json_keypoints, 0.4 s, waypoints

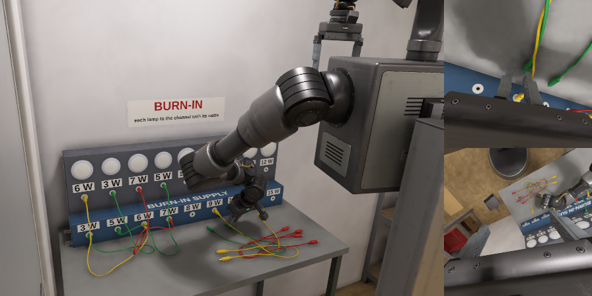R 314 48 634, 0 0 -100, 0 100 0, 110. L 516 263 31, 44 24 -87, -48 88 0, 20. Base. Camera -603 600 712, 92 -23 -32, -23 -97 5
{"right": {"points": [313.7, 48.3, 754.1, 313.7, -16.7, 634.1, 313.6, 113.3, 634.1]}, "left": {"points": [463.0, 234.6, 135.1, 506.1, 280.9, 31.2, 525.2, 245.6, 31.2]}, "base": [0.0, 0.0, 0.000]}

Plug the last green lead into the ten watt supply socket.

{"right": {"points": [313.0, 48.3, 754.3, 313.0, -16.7, 634.3, 312.9, 113.3, 634.3]}, "left": {"points": [455.2, 247.3, 124.7, 498.5, 293.3, 20.8, 517.6, 258.0, 20.8]}, "base": [-0.1, 0.0, 0.000]}
